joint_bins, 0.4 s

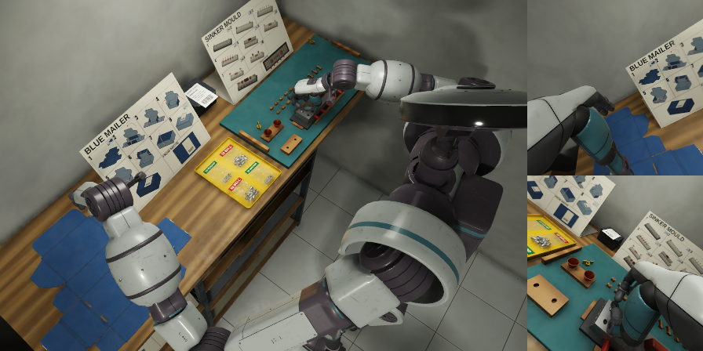R joints -8 59 3 123 41 -61 28, 506 -421 80, 3 0 -100, 100 5 3, 5, tips 24 40 133, 27 74 136, 9 56 79. L joints 46 43 -17 102 41 -89 21, 728 371 264, 0 0 -100, -100 0 0, 119, tips 21 13 152, 30 -130 154, 6 -130 154. Torso joints 568. Base. Camera 91 633 1342, 26 -47 -84, -86 -52 3

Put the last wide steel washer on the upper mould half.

128 126 126 126 125 131 127 0 128 128 128 128 128 128 128 128 128 128 128 128 128 128 128 128 255 128 128 128 128 128 128 128 128 128 128 128 128 128
